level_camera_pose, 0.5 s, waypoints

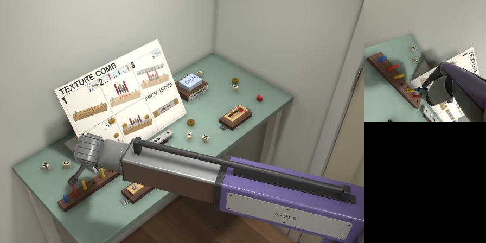R -256 919 810, 28 92 27, -70 0 71, 0, tips 15 40 123, 16 60 122, 7 35 82, -8 30 71, -17 31 63. Base. Camera 1030, 0 68 74, 100 0 0
R436730453528592527430500571000t500500500i500500500m500500500r500500500l500500500 B500500500

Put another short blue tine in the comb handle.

R465729458528592528430500571000t501508497i501493498m500499495r500500496l501500498
